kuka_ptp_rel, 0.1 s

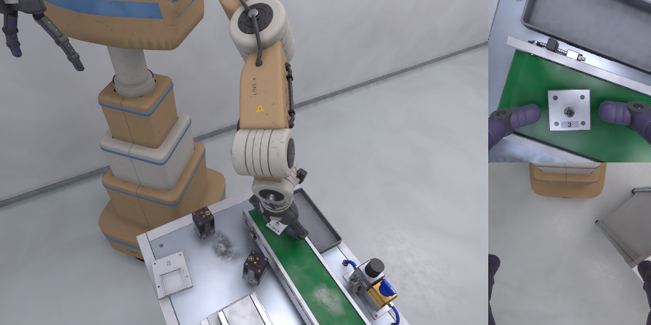R joints 124 -13 -94 92 -77 32 107, 283 24 1116, 0 0 -100, 0 100 0, 126, tips 0 -74 146, 0 74 147. L joints 78 43 -111 37 -77 11 -27, 357 559 853, -23 10 -97, 39 92 0, 48, tips 0 33 130, 0 -32 131. Torso joints 570. Camera 720 560 1461, -64 -16 -75, -28 96 4

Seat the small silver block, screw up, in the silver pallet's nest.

L: PTP_REL {A1 -0.01, A2 -0.07, A3 -0.09, A4 -0.26, A5 0.02, A6 0.13, A7 -0.17}
